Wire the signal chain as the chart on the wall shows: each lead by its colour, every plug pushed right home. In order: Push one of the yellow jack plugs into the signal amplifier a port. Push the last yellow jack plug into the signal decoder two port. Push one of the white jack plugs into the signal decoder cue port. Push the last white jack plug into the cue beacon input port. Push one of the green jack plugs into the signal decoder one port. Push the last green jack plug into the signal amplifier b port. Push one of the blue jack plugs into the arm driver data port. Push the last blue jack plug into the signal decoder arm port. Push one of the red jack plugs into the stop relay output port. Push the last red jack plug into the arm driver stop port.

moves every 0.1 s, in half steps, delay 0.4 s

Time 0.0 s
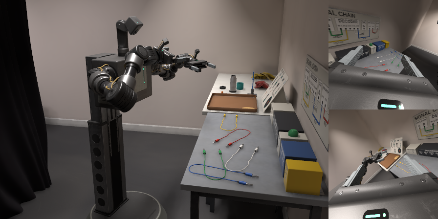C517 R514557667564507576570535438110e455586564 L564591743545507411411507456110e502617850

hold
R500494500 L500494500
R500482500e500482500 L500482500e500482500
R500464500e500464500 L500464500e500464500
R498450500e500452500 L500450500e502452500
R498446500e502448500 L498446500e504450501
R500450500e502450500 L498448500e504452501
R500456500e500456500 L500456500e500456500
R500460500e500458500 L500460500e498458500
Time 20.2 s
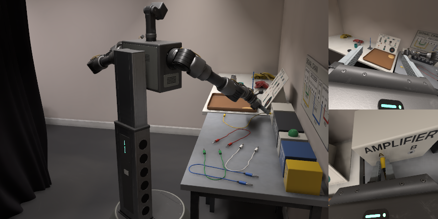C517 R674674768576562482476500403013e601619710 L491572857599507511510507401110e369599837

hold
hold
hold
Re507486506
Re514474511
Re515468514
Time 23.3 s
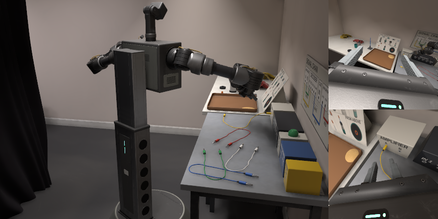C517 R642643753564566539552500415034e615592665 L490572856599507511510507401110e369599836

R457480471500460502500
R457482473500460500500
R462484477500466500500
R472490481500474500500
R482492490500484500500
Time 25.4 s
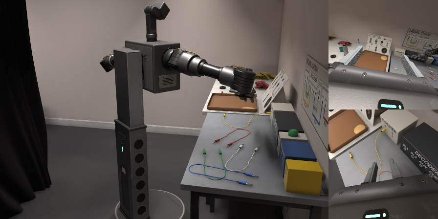C517 R626636707548568555576500435034e583582606 L520572848599507489488507401110e397598856

R500500502 B500500474
L498500501
R501500506 L495500503
hold
hold
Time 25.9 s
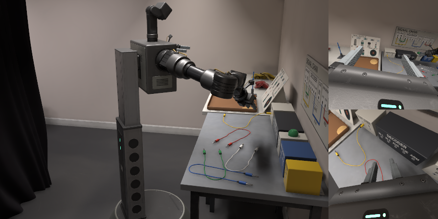C517 R621636679557568546563500422034e561582587 L543572837595507471471507405110e423598867

hold
R499502504
R493508529500496500500
R486516558500490498500
R481522588502486499500
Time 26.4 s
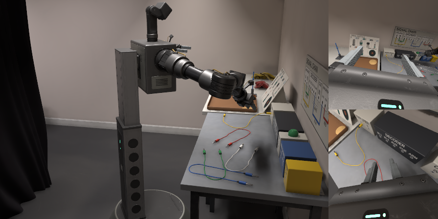C517 R621636679557568546563500422034e561582588 L542572837595507471470507405110e423599867

R477528606502484499500
R476530609502482499500
R474530611502482499500
R472530610502482499500
R472530610503482497500e538550581
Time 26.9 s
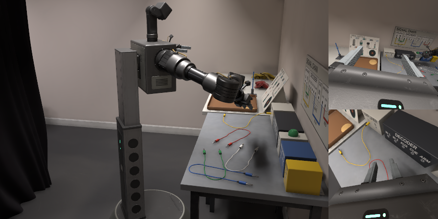C517 R617641695554567551569500428034e569590597 L542572837595507471471507405110e423599866

R474530611503482497500
R474528611502482499500
R473528613502482499500
R474528611502482499500
R474530611504484499500
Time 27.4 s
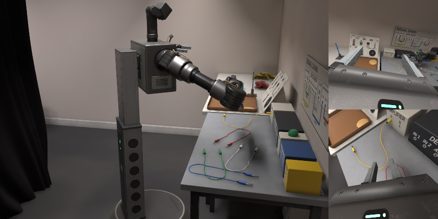C517 R611649723546565560580499440034e580604616 L542572837595507471471507405110e423599867

R472530610504484499500
R472530609502482499500
R475532607502482499500
R481542598502482499500
R485550587502482499500
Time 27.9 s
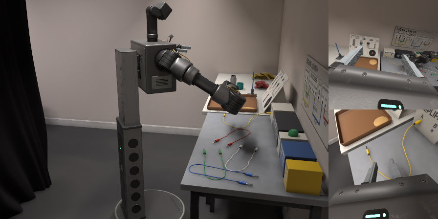C517 R604656752537563568588500452034e584617639 L542572837595507471471507405110e423599867

R492550560502486499500
R498540533502490500500
R502526511
R503512503
hold
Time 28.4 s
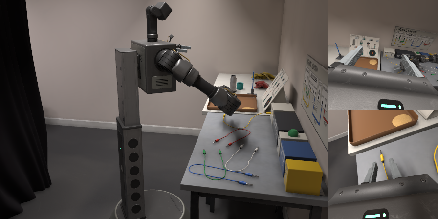C517 R599667776527562574594500466034e583624659 L542572837595507471471507405110e423599867

R500500500
R500500500500498500500
hold
hold
hold
hold
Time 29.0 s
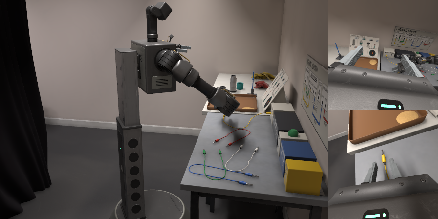C517 R600671777525561575595500469034e582625661 L542572837595507471471507405110e423599867

R505514515
R509530533
R511542542
R511544540
R509540531
R506530520
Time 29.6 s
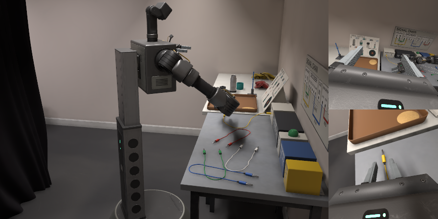C517 R600673779524561575595500469034e581626664 L542572837595507471471507405110e423599867

R504516509
R501508504
hold
hold
hold
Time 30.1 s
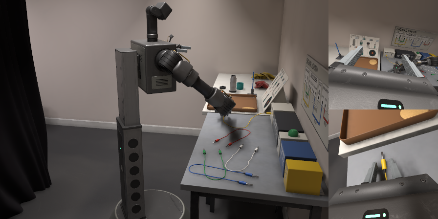C517 R603682787524562575595500470034e579629672 L542572837595507471471507405110e423599867

hold
hold
R500498498
hold
hold
R500500498
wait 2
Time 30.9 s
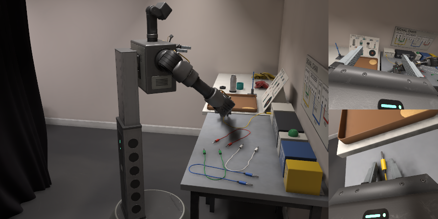C517 R603682787524561575595500469034e579629673 L542572837595507471471507405110e423599867

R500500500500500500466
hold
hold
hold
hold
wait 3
